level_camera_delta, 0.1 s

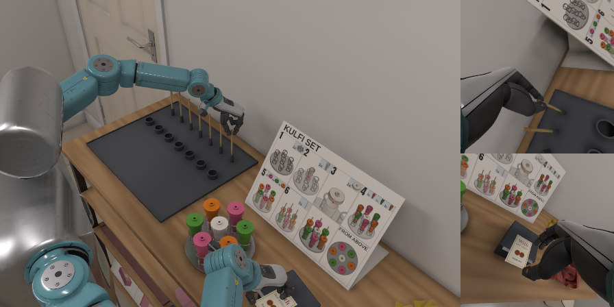R 91 933 545, 0 100 0, 95 0 32, 55, tips 15 12 124, 21 82 125, 4 82 126. L 12 939 1156, 0 100 0, -98 0 -19, 0, tips 15 -37 125, 17 -54 126, 6 -44 71. Base. Camera 1083, 0 67 74, 100 -1 0

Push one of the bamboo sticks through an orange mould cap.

R500500500500500500501t500500500i500500500m500500500 L500494500t501497499i500503499m500500500 B500500500
